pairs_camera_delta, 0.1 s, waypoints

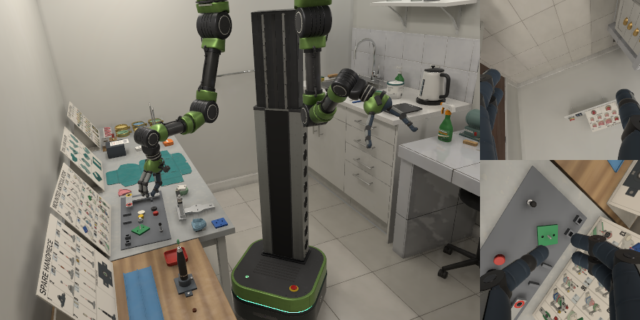R -369 134 1589, -18 98 4, -48 -5 -88, 25, tips 0 -22 145, 12 21 146, -12 21 146. L 492 -80 1276, 30 93 -21, 93 -34 -17, 126, tips 0 75 145, 12 -74 147, -12 -74 147. Base. Camera 1705, -8 -91 -40

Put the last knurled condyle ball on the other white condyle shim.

R: position x=-35 y=+7 z=+32 rotation rx=+18.8 ry=-47.9 rz=-19.2 grip=-1 index index_x=+0 index_y=-1 index_z=+0 middle middle_x=+0 middle_y=+0 middle_z=+0 | L: position x=+0 y=+0 z=+0 index index_x=+0 index_y=+0 index_z=+0 middle middle_x=+0 middle_y=+0 middle_z=+0 | base forward=+0 left=+0 turn_left=+0.0
